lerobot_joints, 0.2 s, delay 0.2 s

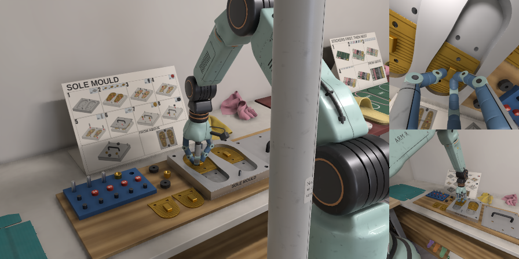R joints 8 40 95 3 36 -99, 522 -77 48, 3 1 -100, 2 100 1, 8, tips 0 -24 145, 6 2 145, -5 2 146. Torso joints 280. Base. Camera -297 527 657, 73 -53 -44, -58 -82 3
{"j1.pos": 8.4, "j2.pos": 40.1, "j3.pos": 94.6, "j4.pos": 2.9, "j5.pos": 35.9, "j6.pos": -99.5, "grip.pos": 5, "thumb_x.pos": 0.0, "thumb_y.pos": -24.2, "thumb_z.pos": 145.2, "index_x.pos": 5.7, "index_y.pos": 2.3, "index_z.pos": 145.1, "middle_x.pos": -4.5, "middle_y.pos": 2.1, "middle_z.pos": 145.6, "t1.pos": 279.7, "forward.pos": 0.0, "left.pos": 0.0, "turn_left.pos": 0.0}

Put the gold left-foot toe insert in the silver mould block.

{"j1.pos": 8.3, "j2.pos": 40.6, "j3.pos": 94.6, "j4.pos": 2.8, "j5.pos": 35.5, "j6.pos": -99.3, "grip.pos": 9, "thumb_x.pos": 0.0, "thumb_y.pos": -9.1, "thumb_z.pos": 139.2, "index_x.pos": -12.3, "index_y.pos": -7.7, "index_z.pos": 132.1, "middle_x.pos": 14.5, "middle_y.pos": -8.9, "middle_z.pos": 131.6, "t1.pos": 279.7, "forward.pos": -0.1, "left.pos": -0.2, "turn_left.pos": 0.0}
